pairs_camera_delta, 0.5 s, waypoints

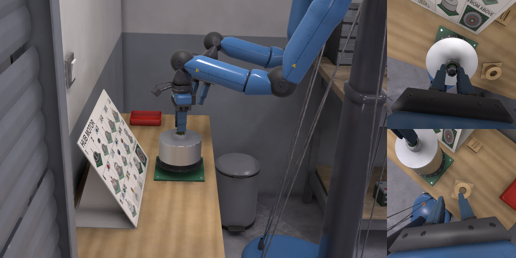R 8 -108 1856, -30 95 7, -78 -28 56, 34. L -44 -10 1673, -3 91 41, -22 -40 89, 28. Base. Camera 838, 3 -91 -41

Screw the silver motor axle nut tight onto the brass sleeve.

R: position x=+1 y=+0 z=-1 rotation rx=-0.2 ry=+0.1 rz=-0.2 | L: position x=+61 y=-16 z=-7 rotation rx=-0.1 ry=-0.1 rz=+0.0 | base forward=+0 left=+0 turn_left=+0.0
